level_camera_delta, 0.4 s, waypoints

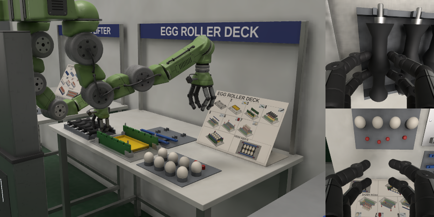R 165 323 1417, 0 100 0, -68 0 73, 30, tips 18 -23 146, 18 23 147, -18 23 147, -18 -23 147. L -352 551 1818, -17 97 20, -63 -26 73, 26, tips 19 20 147, 18 -22 147, -18 -21 147, -18 19 147. Base. Camera 1434, 0 23 97, 100 0 0

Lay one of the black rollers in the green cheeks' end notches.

R500500500500500500501t500500500i500500500m500500500r500500500 L500501500500500500481t500485494i500522491m500522491r500480491 B500500500
